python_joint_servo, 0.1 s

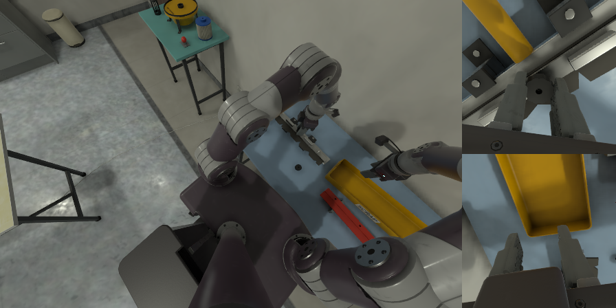R joints 2 14 26 98 1 30 95, 485 -206 162, 21 0 -98, -97 14 -21, 42. L joints -12 32 28 80 0 41 137, 494 94 86, 0 -1 -100, -82 -57 0, 29. Torso joints 703. Base. Camera -17 41 734, 26 28 -93, 73 -69 0
right.servo_j([0.041, 0.249, 0.452, 1.703, 0.010, 0.524, 1.663])
right.gripper.move(0.042)
left.servo_j([-0.212, 0.553, 0.482, 1.393, 0.007, 0.709, 2.387])
left.gripper.move(0.029)
torso.move(0.703)
base.move(0.000, 0.000, 0.000)

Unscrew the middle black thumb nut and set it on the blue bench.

right.servo_j([0.041, 0.252, 0.452, 1.700, 0.010, 0.524, 1.663])
left.servo_j([-0.213, 0.550, 0.482, 1.396, 0.005, 0.710, 2.747])
left.gripper.move(0.018)
